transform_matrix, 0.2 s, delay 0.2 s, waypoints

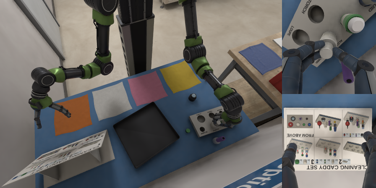R 390 -656 1057, 55 0 -83, -8 100 -5, 126, tips 0 -75 146, 12 74 147, -12 74 147. L 719 212 916, -5 -5 -100, 87 49 -7, 13, tips 0 13 143, 12 -16 146, -12 -18 147. Base. Camera 765 -294 1738, -44 15 -88, 37 93 -3
right matrix: -0.830 -0.079 0.552 0.390 -0.092 0.996 0.003 -0.656 -0.550 -0.049 -0.834 1.057; gripper: 0.126; thumb: 0.000 -0.075 0.146; index: 0.012 0.074 0.147; middle: -0.012 0.074 0.147
left matrix: -0.496 0.867 -0.051 0.719 0.868 0.494 -0.049 0.212 -0.017 -0.069 -0.997 0.916; gripper: 0.013; thumb: 0.000 0.013 0.143; index: 0.012 -0.016 0.146; middle: -0.012 -0.018 0.147
base: 0.000 0.000 0.000

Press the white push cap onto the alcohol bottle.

right matrix: -0.830 -0.075 0.552 0.389 -0.088 0.996 0.004 -0.656 -0.551 -0.045 -0.834 1.057
left matrix: -0.494 0.869 -0.040 0.719 0.869 0.492 -0.046 0.211 -0.021 -0.058 -0.998 0.922; gripper: 0.000; thumb: 0.000 -0.006 0.134; index: 0.012 0.000 0.140; middle: -0.012 0.002 0.139
base: -0.001 0.000 0.000
